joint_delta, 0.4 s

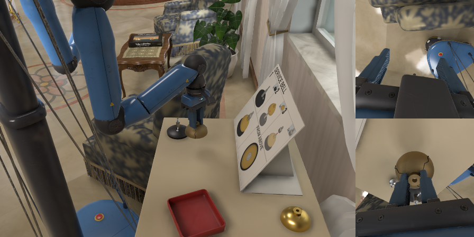R joints 12 -8 123 0 -114 -102, 367 -278 120, 1 0 -100, -100 1 -1, 23. L joints 42 10 104 0 -115 -42, 384 485 134, 0 0 -100, 0 -100 0, 94. Torso joints 745. Base. Camera -293 -934 738, 55 63 -54, 74 -67 -4

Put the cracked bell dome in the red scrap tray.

R689493490494508417477 B500500500
